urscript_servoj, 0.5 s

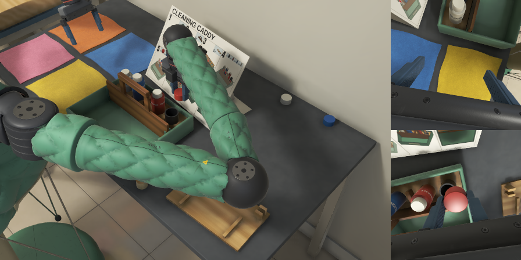R joints 86 82 -77 135 96 -97 67, 518 -400 985, 0 0 -100, -24 -97 0, 40. L joints 83 44 -71 125 102 -82 -21, 584 37 1025, -9 -39 -92, -98 22 0, 110. Torso joints 585. Base. Camera -372 -985 1929, 59 35 -72, 51 -86 0
servoj([1.4940, 1.4249, -1.3356, 2.3506, 1.6674, -1.6925, 1.1768]) # right
rq_move(163) # right
servoj([1.4491, 0.7676, -1.2465, 2.1873, 1.7837, -1.4294, -0.3721]) # left
rq_move(0) # left
set_torso([0.585])
set_base([0.000, 0.000, 0.0000])

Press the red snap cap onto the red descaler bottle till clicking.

servoj([1.5119, 1.2487, -1.3648, 2.3960, 1.6636, -1.6839, 1.3966]) # right
rq_move(186) # right
servoj([1.4488, 0.7667, -1.2474, 2.1894, 1.7811, -1.4284, -0.3697]) # left
set_torso([0.586])
set_base([0.000, 0.000, 0.0001])
